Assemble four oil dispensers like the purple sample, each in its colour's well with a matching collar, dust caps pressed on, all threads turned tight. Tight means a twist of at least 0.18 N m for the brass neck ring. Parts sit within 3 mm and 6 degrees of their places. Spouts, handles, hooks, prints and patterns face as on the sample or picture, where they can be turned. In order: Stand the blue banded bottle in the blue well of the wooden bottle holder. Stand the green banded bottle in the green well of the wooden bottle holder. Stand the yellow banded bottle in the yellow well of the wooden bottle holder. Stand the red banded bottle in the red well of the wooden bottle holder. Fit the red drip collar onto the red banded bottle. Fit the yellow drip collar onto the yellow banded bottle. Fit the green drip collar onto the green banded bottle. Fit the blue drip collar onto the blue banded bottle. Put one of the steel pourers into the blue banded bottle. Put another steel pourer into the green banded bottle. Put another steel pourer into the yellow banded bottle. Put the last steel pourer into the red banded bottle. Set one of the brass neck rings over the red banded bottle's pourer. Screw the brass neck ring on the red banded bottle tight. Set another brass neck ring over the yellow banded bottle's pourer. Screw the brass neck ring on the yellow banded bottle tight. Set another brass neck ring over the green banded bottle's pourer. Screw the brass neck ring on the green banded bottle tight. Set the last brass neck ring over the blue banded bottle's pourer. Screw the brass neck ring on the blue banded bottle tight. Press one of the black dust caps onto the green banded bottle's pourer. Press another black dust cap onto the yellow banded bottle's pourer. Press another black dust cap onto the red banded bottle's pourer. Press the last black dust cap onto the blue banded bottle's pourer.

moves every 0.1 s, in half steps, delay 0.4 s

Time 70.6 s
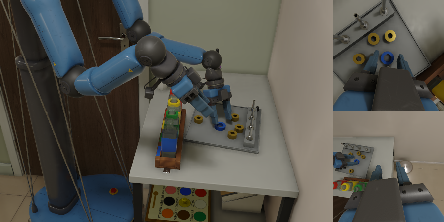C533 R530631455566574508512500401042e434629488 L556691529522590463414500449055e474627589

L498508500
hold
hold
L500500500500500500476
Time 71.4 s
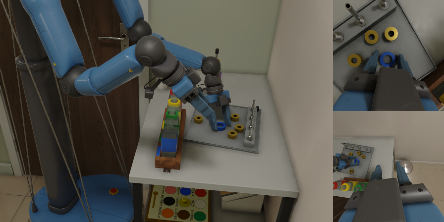C533 R530631455566574508512500401042e434629488 L556697529522590464414500448055e475627588

hold
hold
hold
L495468495
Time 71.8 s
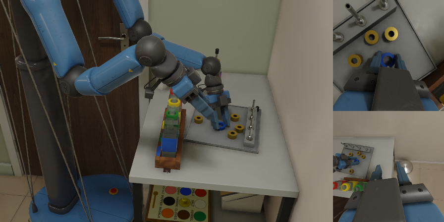C533 R530631455566574508512500401042e434629488 L556698529522590464414500448040e475627588

L486438488
L468424469
L450424453
L439428443
L434434438
L434440436500498502500
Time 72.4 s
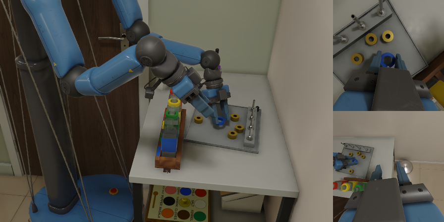C533 R530631455566574508512500401042e434629488 L554689527522590464414500448040e473628589

L435444434
L433444434500500500500
L431446434
L429450431
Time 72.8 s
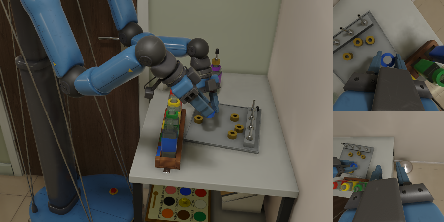C533 R530631455566574508512500401042e434629488 L540673514522591464415500448040e467629587

L427452431
L427460431500498502500
L433472434
L448494450
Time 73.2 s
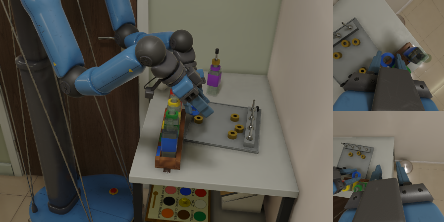C533 R530631455566574508512500401042e434629488 L525661499523591464415500447040e463629581

L468516471
L486514488
hold
hold
